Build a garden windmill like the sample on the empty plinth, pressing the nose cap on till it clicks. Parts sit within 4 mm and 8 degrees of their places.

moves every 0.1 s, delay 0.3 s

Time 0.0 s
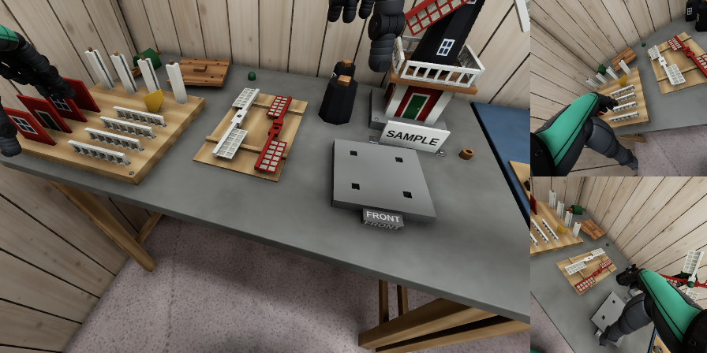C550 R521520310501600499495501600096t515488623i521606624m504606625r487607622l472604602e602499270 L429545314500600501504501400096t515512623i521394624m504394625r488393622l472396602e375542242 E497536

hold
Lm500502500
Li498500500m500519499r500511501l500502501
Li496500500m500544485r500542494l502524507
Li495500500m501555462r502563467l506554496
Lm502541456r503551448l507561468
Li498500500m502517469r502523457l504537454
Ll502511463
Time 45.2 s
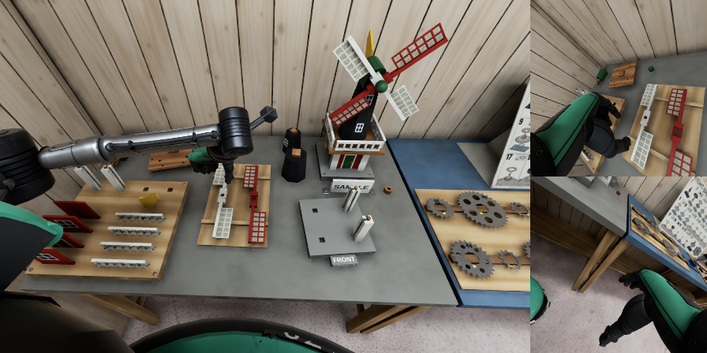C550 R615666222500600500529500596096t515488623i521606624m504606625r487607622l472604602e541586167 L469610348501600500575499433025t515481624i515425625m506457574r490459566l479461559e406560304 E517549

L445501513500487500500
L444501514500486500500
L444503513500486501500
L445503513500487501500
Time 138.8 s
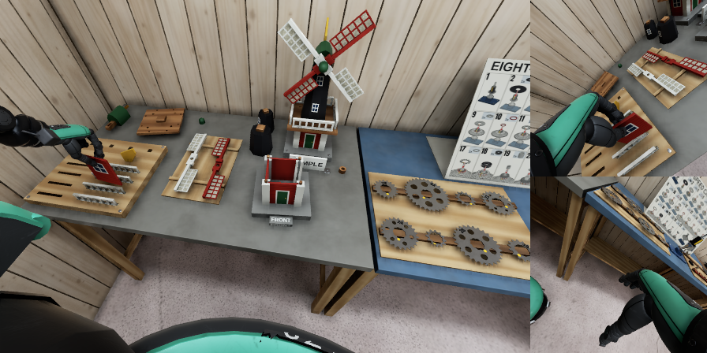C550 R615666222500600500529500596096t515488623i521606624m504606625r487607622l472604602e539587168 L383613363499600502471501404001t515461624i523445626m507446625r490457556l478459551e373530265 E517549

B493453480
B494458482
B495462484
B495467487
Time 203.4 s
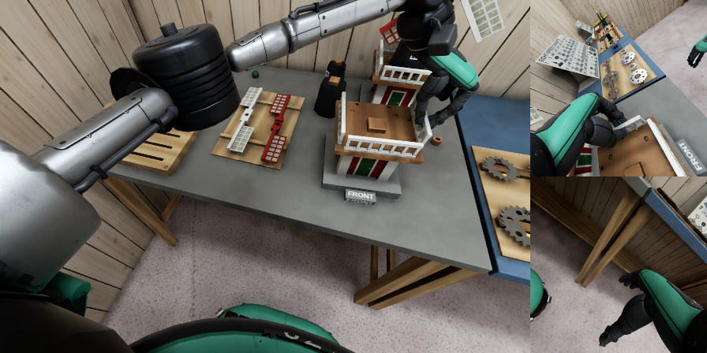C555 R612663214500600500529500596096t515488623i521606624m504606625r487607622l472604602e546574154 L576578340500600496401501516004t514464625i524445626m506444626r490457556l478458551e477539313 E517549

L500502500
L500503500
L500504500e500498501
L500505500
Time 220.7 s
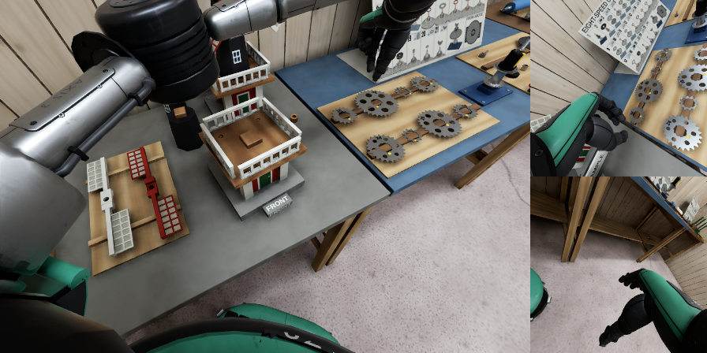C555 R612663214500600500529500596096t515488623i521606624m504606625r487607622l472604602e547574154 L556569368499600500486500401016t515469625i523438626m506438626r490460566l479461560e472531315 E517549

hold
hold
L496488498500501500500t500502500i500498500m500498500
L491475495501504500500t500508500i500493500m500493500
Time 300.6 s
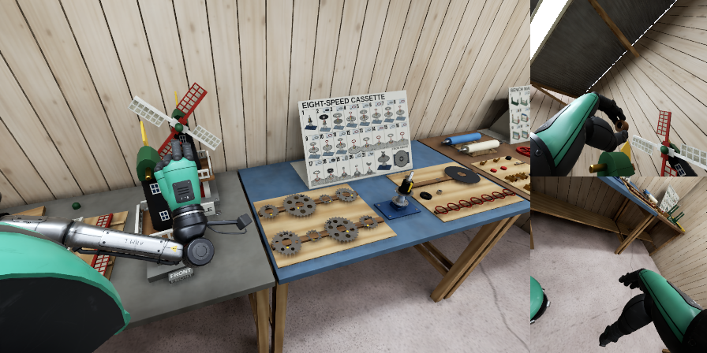C536 R611670197500600500548500588096t515488623i521606624m504606625r487607622l472604602e536581144 L453567367462500593499600499016t516468624i524438625m507437625r490457556l478458551e397554302 E529534

B453521500
B456520499
B461518499
B466515500
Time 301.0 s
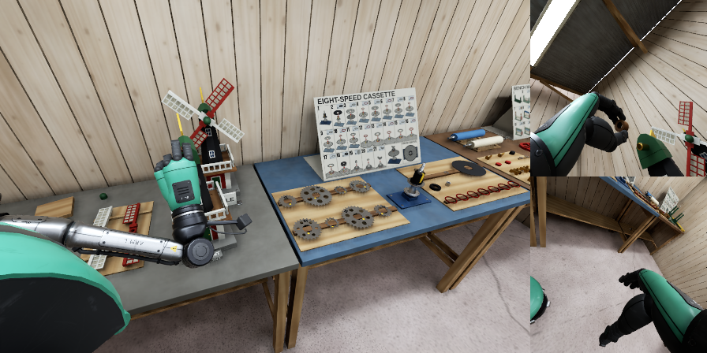C536 R611670197500600500548500588096t515488623i521606624m504606625r487607622l472604602e535581143 L453567367462500593499600500016t516468624i524438625m507437625r490457556l478458551e395554301 E529534

B472512500
B479509500
B487506500
B494503500
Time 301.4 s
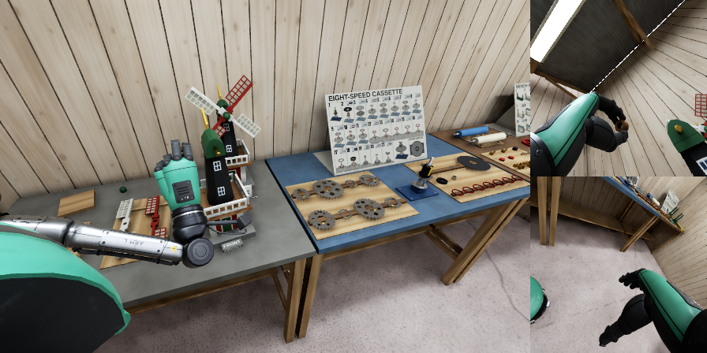C536 R611670197500600500548500588096t515488623i521606624m504606625r487607622l472604602e536581144 L453567367462500593499600500016t516468624i524438625m507437625r490457556l478458551e396554302 E529534

hold
L502500502
hold
hold
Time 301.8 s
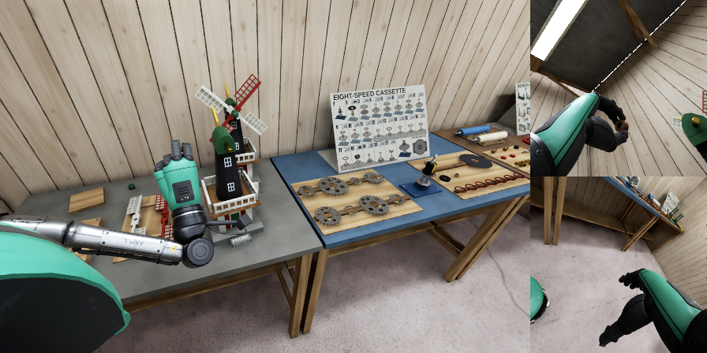C536 R611670198500600500548500588096t515488623i521606624m504606625r487607622l472604602e537581145 L453566367462500593499600500016t516468624i524438625m507437625r490457556l478458551e397554304 E529534

hold
hold
hold
hold
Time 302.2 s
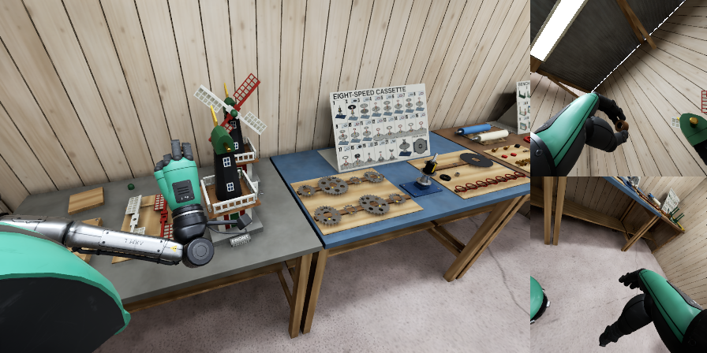C536 R611670197500600500548500588096t515488623i521606624m504606625r487607622l472604602e537581145 L453567367462500593499600500016t516468624i524438625m507437625r490457556l478458551e397554303 E529534

L509499502
L519499505
L531505510
L538512516e529534514
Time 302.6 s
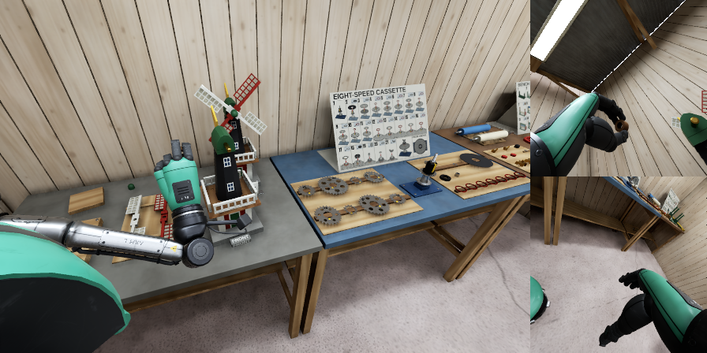C536 R611670197500600500548500588096t515488623i521606624m504606625r487607622l472604602e537581145 L453567367462500593499600500016t516468624i524438625m507437625r490457556l478458551e397554303 E529534

L542517521e534542510
L540520523500500500500e535545503
L532518522e531538499
L521514521500500500500e524529496
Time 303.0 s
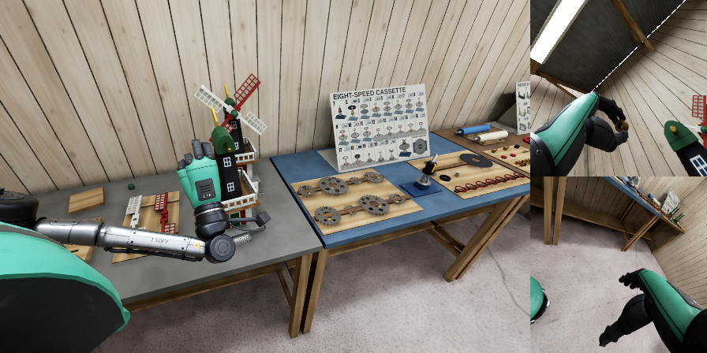C536 R611670197500600500548500588096t515488623i521606624m504606625r487607622l472604602e537581145 L464569371462500592499600500016t516468624i524438625m507437625r490457556l478458551e405563308 E529534

L509507519e514518495
L500503516e505508497
L497501510
L498501503
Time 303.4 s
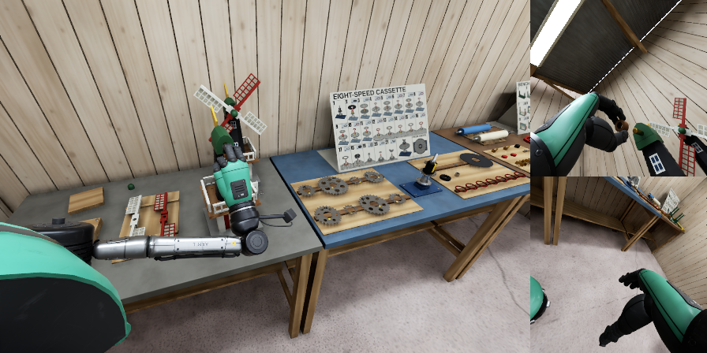C536 R611670197500600500548500588096t515488623i521606624m504606625r487607622l472604602e537581144 L477575379461500592499600500016t516469624i524438625m507437625r490457556l478458551e418579308 E529534

hold
hold
L499500501501500501500
L499501503
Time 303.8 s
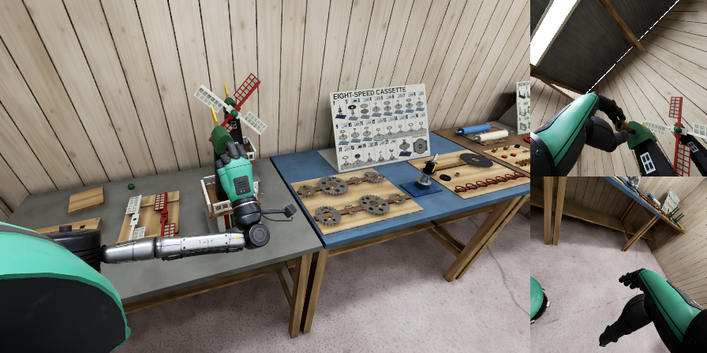C536 R611670197500600500548500588096t515488623i521606624m504606625r487607622l472604602e537580145 L478577385461500592499600500016t516469624i524438625m507437625r490457556l478458551e420581307 E529534

L498501503502501502500
L498501503502501502500
L498501503
L499500502
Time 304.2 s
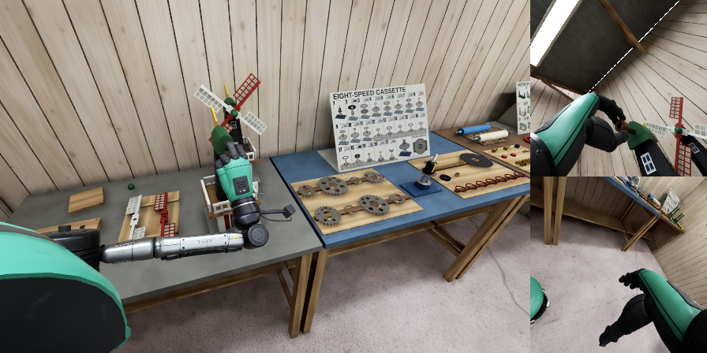C536 R611670197500600500548500588096t515488623i521606624m504606625r487607622l472604602e537580145 L477577385461499592498600501016t516469624i524438625m507437625r490457556l478458551e420581308 E529534

L499499502
L498499503
L498500505
L498500505
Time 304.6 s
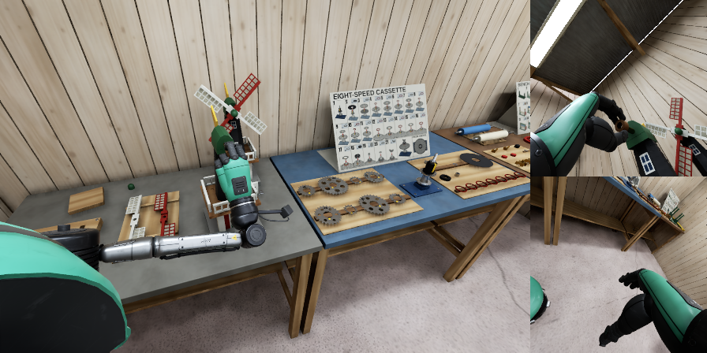C536 R611670197500600500548500588096t515488623i521606624m504606625r487607622l472604602e537580145 L477577386462496593496600503016t516469624i524438625m507437625r490457556l478458551e419581308 E529534

hold
hold
hold
L499499503500499500500
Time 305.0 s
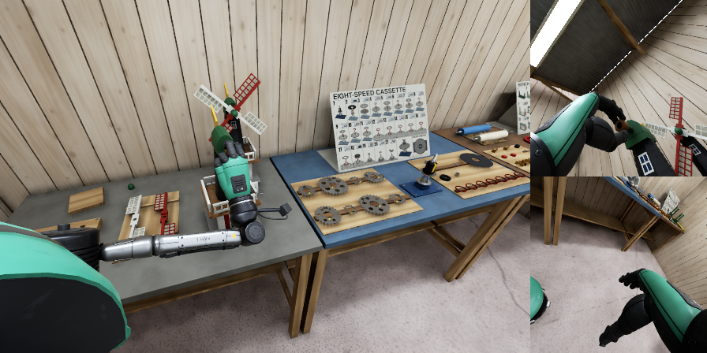C536 R611670197500600500548500588096t515488623i521606624m504606625r487607622l472604602e537580145 L476577388462496592496600503016t516469624i524438625m507438625r490457556l478458551e419581308 E529534

L497499507499498500500
L497499507
L498500505
L498500505
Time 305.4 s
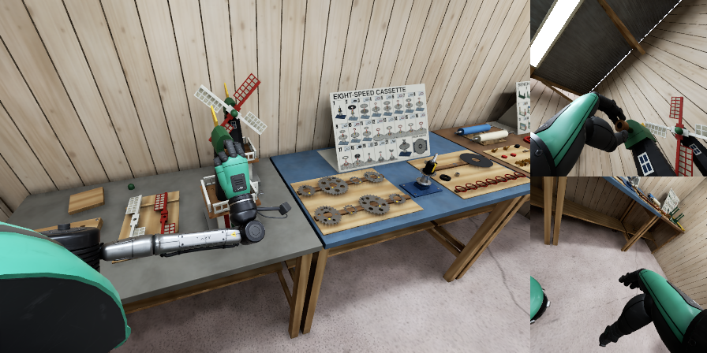C536 R611670197500600500548500588096t515488623i521606624m504606625r487607622l472604602e537580145 L476577389461496592496600502016t516469624i524438625m507438625r490457556l478458551e420581308 E529534

L497500506t503486496i498507498m499508496
L498499505
hold
Lt501486496m500506498
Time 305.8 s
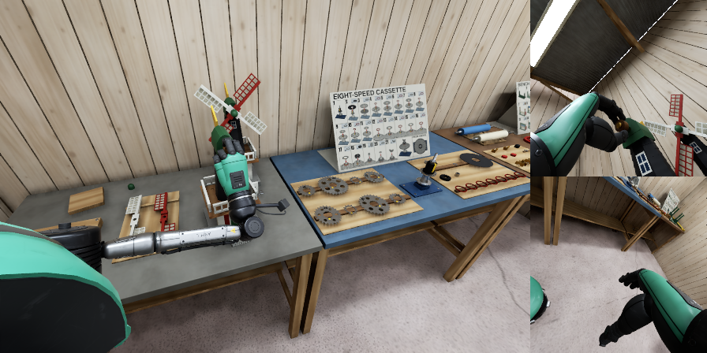C536 R611670197500600500548500588096t515488623i521606624m504606625r487607622l472604602e537580145 L474577391461497592496600502016t516469624i524438625m507438625r490457556l478458551e420580308 E529534

hold
L500500500
L498500504
L497500508
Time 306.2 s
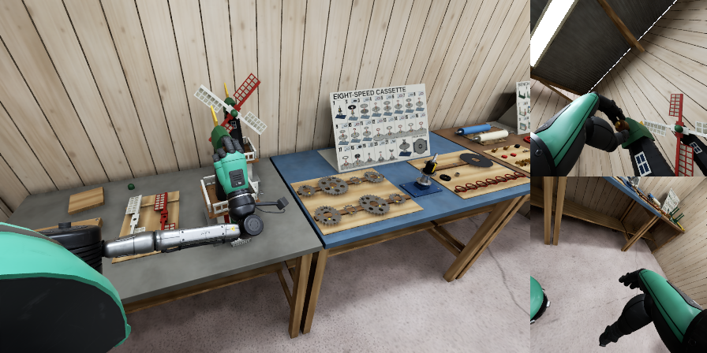C536 R611670197500600500548500588096t515488623i521606624m504606625r487607622l472604602e537580145 L474577392460497592497600502016t517469624i523437625m506439624r490457556l478458551e420580308 E529534

L496500509t499486496
L497500508t499489497i500506498m500504498
L498500505t500496499i500502499m500502499
Lt501500500i500499500m500499500
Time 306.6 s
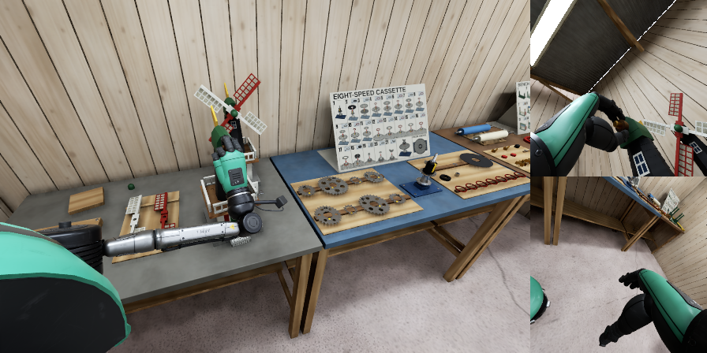C536 R611670197500600500548500588096t515488623i521606624m504606625r487607622l472604602e537580145 L473577395461497592496600502016t517469624i523437625m506439624r490457556l478458551e420580309 E529534

Lt501501500i499498500m500499500
Lt501502500i499498500m500498500
Lt500502500i500498500m500498500
Lt500506500i500495500m500495500r500501501l500501501
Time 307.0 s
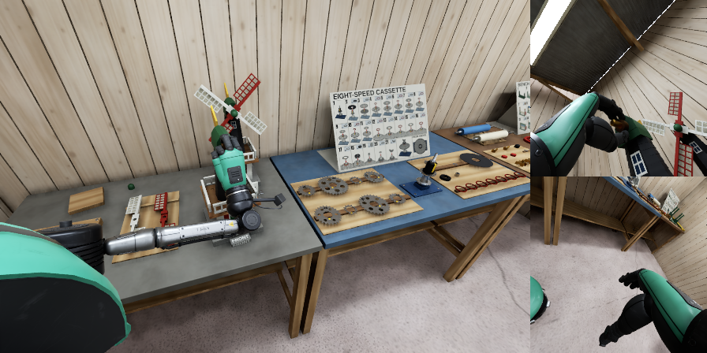C536 R611670197500600500548500588096t515488623i521606624m504606625r487607622l472604602e537580145 L473577396461497592497600502019t517470625i524436625m506437625r490457556l478458551e421580309 E529534

Lt499510500i500494500m500493500r500501502
Lt498510499i500495500m500494500r500502506l501502505
Lt497508499r500501504l501501503
L500500499t498503500i500498500m500497500l501501506
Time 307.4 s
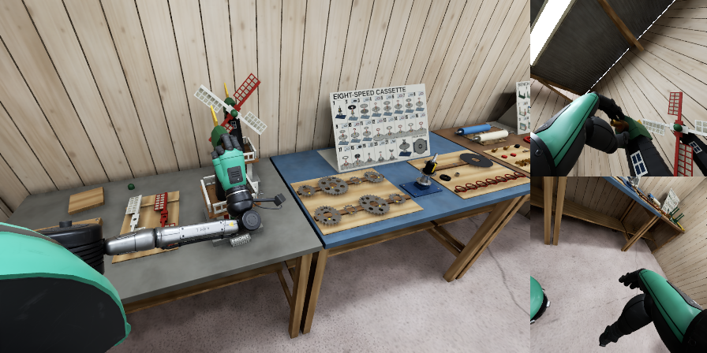C536 R611670197500600500548500588096t515488623i521606624m504606625r487607622l472604602e537580145 L473577396461497592497600502026t517473624i523432625m506433625r490458556l478459551e420580309 E529534

L503500492t499500500i500498500r501502503
L507500485t500498500r501502503l500501504
L509500480t500498500r500501503l500500502
L509500479
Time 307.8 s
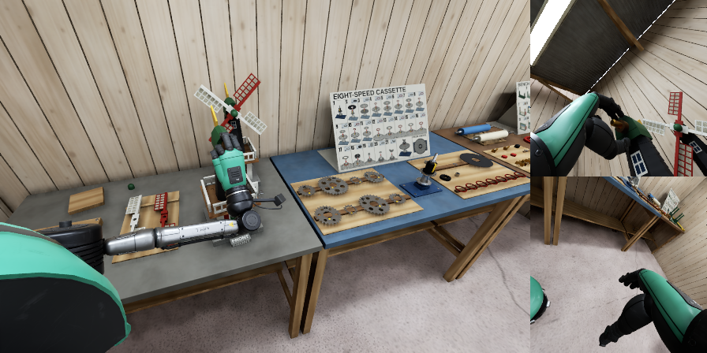C536 R611670197500600500548500588096t515488623i521606624m504606625r487607622l472604602e537580145 L473577396460497592497600502040t515482624i523428625m506428625r490459561l478460557e420580309 E529534

L508500481r500499501
L507500484r500499501
L504500491r500499501
Lr500500501
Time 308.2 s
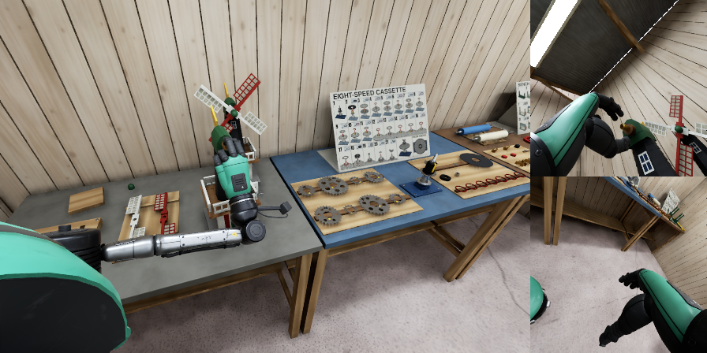C536 R611670197500600500548500588096t515488623i521606624m504606625r487607622l472604602e537580145 L476577388461497592496600501039t515480624i523427625m506427625r490461564l478461559e420581308 E529534

L500500500r500500501
hold
hold
hold
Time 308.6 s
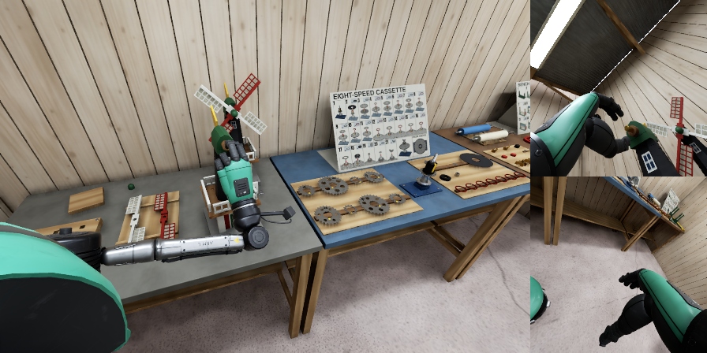C536 R611670197500600500548500588096t515488623i521606624m504606625r487607622l472604602e537580145 L478577384461497592496600502039t515480624i523427625m506427625r490460565l478461560e420582307 E529534

hold
Lt500502501i500496501m500502499
Lt500511502i498487502m499515491
Lt500522501i495478501m499524475
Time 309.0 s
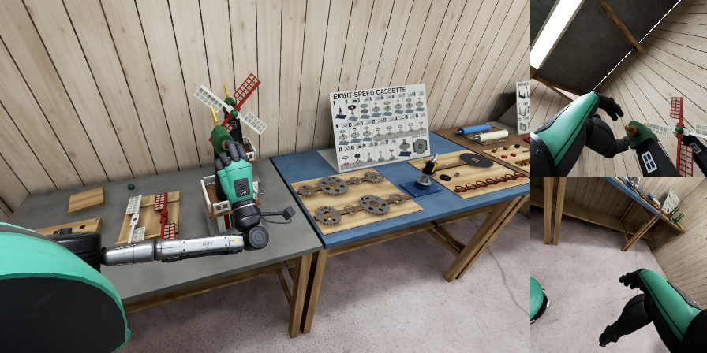C536 R611670197500600500548500588096t515488623i521606624m504606625r487607622l472604602e537580145 L478577384461497592496600502039t515480624i523427625m506427625r490460566l478461560e420582307 E529534

Lt500527499i495474498m500526460
Lt501521497i494481496m500514462
hold
Lt500504499m501502493
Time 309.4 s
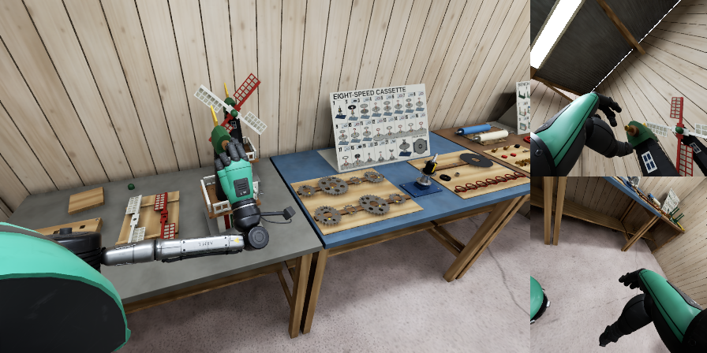C536 R611670197500600500548500588096t515488623i521606624m504606625r487607622l472604602e537580145 L478577384461497592496600502053t515496626i520408627m505447607r490460566l478461560e420582307 E529534

Li499497499m501500497
hold
Lm500499498
B499502500
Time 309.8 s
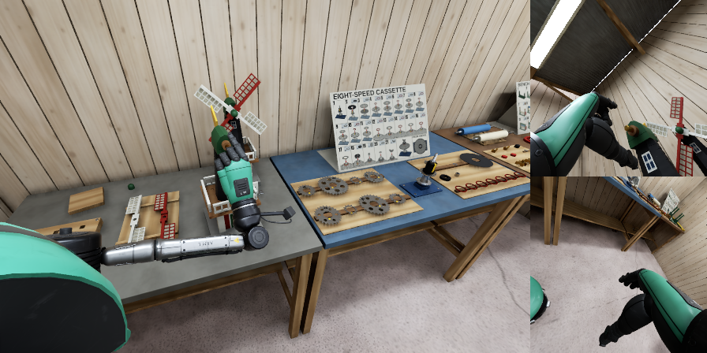C536 R611670197500600500548500588096t515488623i521606624m504606625r487607622l472604602e537580145 L478577384461497592496600502070t515512623i516398625m506457577r490460566l478461560e420582307 E529534

B499507500
B498514500
B497520500
B495525500
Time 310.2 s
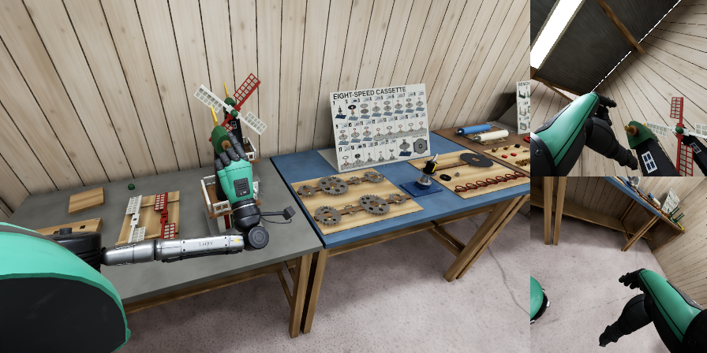C536 R610670197500600500548500588096t515488623i521606624m504606625r487607622l472604602e536580145 L478577384461497592496600502072t515512623i515394624m506456575r490460566l478461560e420582307 E529534

B495531500
B494536500
B493540500
B493544500
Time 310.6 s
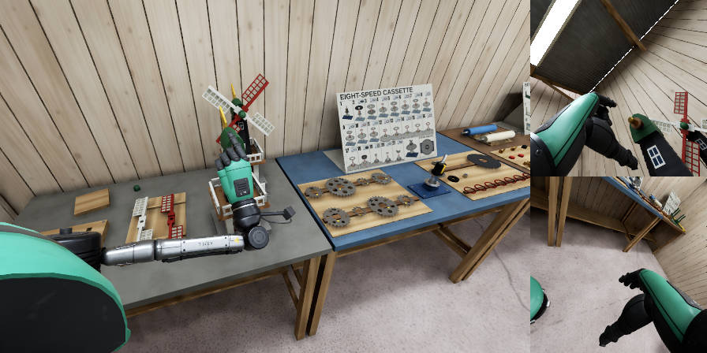C536 R611670197500600500548500588096t515488623i521606624m504606625r487607622l472604602e538580144 L478577384461497592496600502072t515512623i515394624m506456575r490460566l478461560e421582306 E529534

B493547500
B492549501
B491551501
B491553500
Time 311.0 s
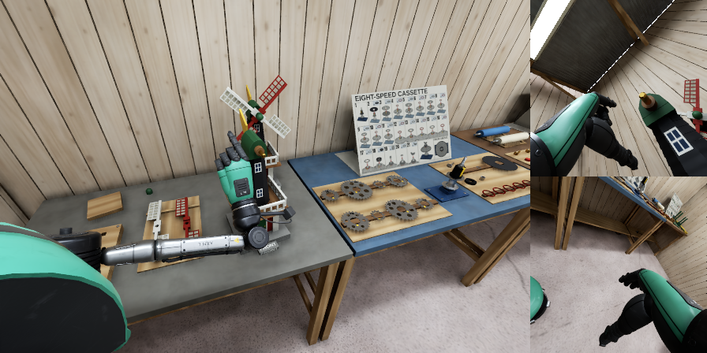C536 R611670197500600500548500588096t515488623i521606624m504606625r487607622l472604602e536580145 L478577384461497592496600502072t515512623i515394624m506456575r490460566l478461560e419582307 E529534

B491552500
B492551500
B492550500
B492548500
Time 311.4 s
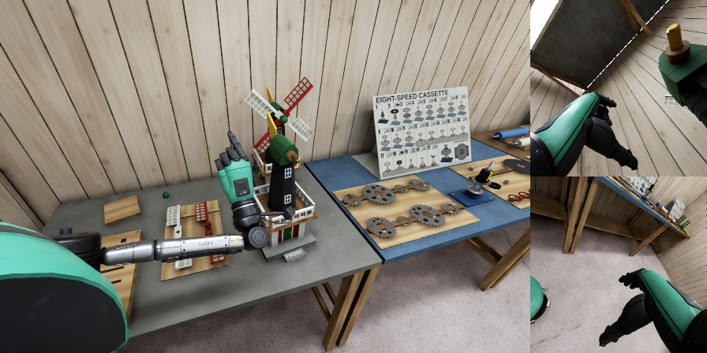C536 R611670197500600500548500588096t515488623i521606624m504606625r487607622l472604602e536580145 L478577384461497592496600502072t515512623i515394624m506456575r490460566l478461560e420582307 E529534

B492545500
B493541500
B494537500
B495532500
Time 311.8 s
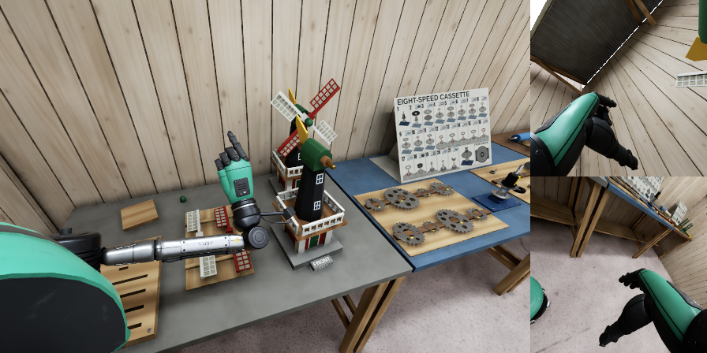C536 R611670197500600500548500588096t515488623i521606624m504606625r487607622l472604602e539580144 L478577384461497592496600502072t515512623i515394624m506456575r490460566l478461560e422582306 E529534

B496527500
B497521500
B497515500
B498508500
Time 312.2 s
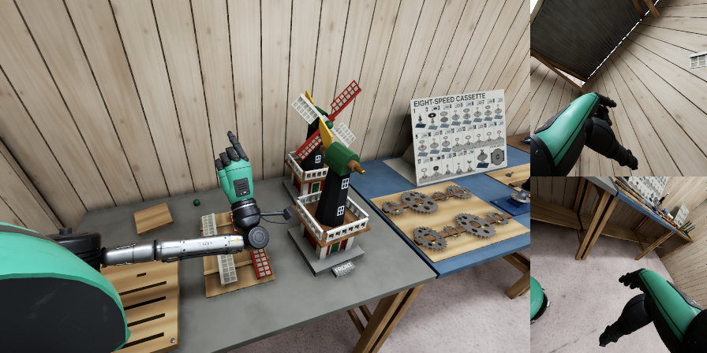C536 R611670197500600500548500588096t515488623i521606624m504606625r487607622l472604602e537580145 L478577384461497592497600502072t515512623i515394624m506456575r490460566l478461560e420582307 E529534

hold
hold
hold
hold
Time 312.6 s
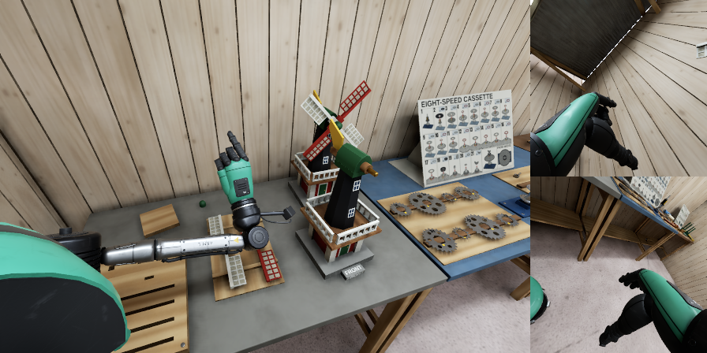C536 R611670197500600500548500588096t515488623i521606624m504606625r487607622l472604602e537580144 L478578384461497592497600502072t515512623i515394624m506456575r490460566l478461560e421582307 E529534

hold
hold
hold
hold
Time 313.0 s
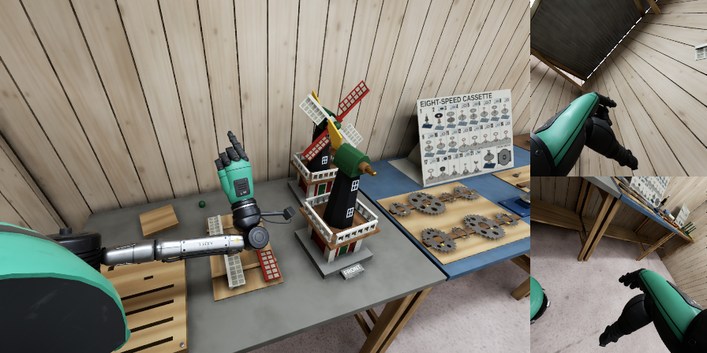C536 R611670197500600500548500588096t515488623i521606624m504606625r487607622l472604602e536580145 L478577384461497592496600502072t515512623i515394624m506456575r490460566l478461560e419582307 E529534

L506502490498502501500t500499500i500501500
L511505482495504502500t500493502i500507502
L513510483491507504500t500488501i500511501
L512514490488510506500t500485501i500515501
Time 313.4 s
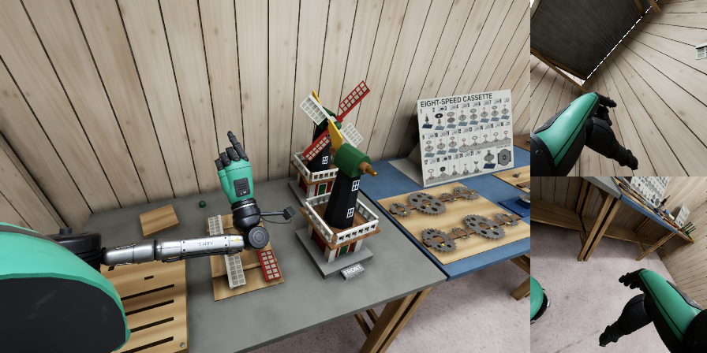C536 R611670197500600500548500588096t515488623i521606624m504606625r487607622l472604602e537580145 L478577384461497592496600502072t515512623i515394624m506456575r490460566l478461560e420582307 E529534

L509515496486511507500i500512500
L506516500485512507500t500490500i500512500
L504515503486512507500t500489500i500512500
L503515504486512507500t500489500i500510500
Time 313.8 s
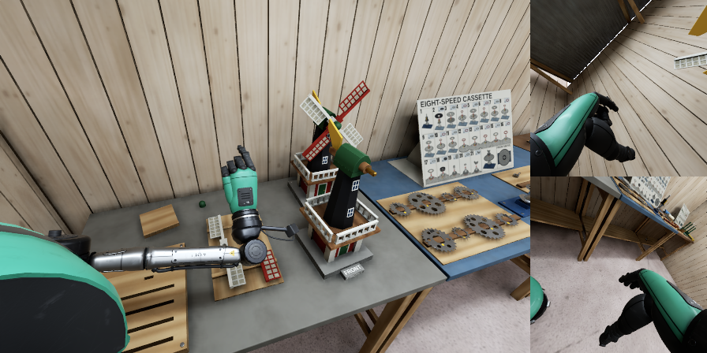C536 R611670197500600500548500588096t515488623i521606624m504606625r487607622l472604602e537580145 L484583378471508595489599488050t515498625i515409625m506456575r490460566l478461560e416581305 E529534

L503514503485512507500t500491500i500505500
L502514503485512506500t500498500i500503500
L502514504485512506500t500498500
L501515504485512507500i500504500
